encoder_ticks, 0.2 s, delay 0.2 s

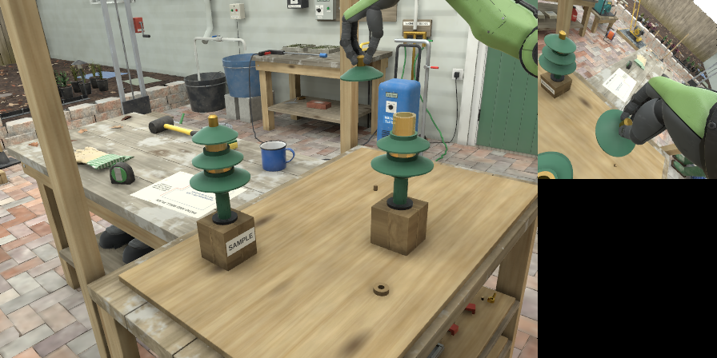R joints 87 -13 47 -97 -1, 720 -3 387, -1 0 -100, 97 25 -1, 9, tips 15 36 124, 21 59 125, 3 60 125, -12 54 122. Torso joints 626. Base. Camera 170 785 546, 67 -62 -40, -70 -71 -7
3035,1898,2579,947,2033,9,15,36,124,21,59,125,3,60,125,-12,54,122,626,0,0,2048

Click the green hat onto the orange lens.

3039,1900,2567,956,2033,0,16,58,115,20,44,119,4,53,122,-12,54,122,626,-95,-1,2068
